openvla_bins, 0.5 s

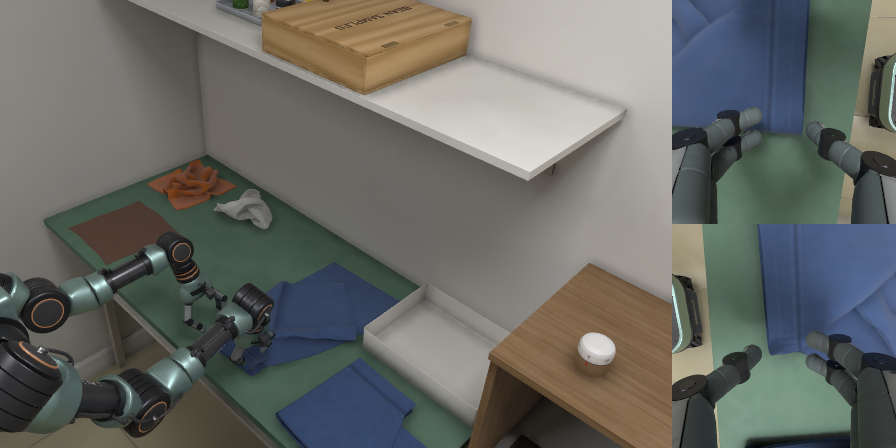R -206 313 1569, -11 60 79, 68 -54 51, 39, tips 0 -29 146, 12 28 146, -12 28 147. L -321 248 1654, 27 81 52, -67 54 -50, 39, tips 0 29 145, 12 -27 146, -12 -28 147. Base. Camera 1243, 4 -81 -58

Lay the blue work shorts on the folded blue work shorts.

128 131 132 128 128 127 80 128 128 128 128 128 128 128 128 128 128 132 131 129 127 128 80 128 128 128 128 128 128 128 128 128 128 128 128
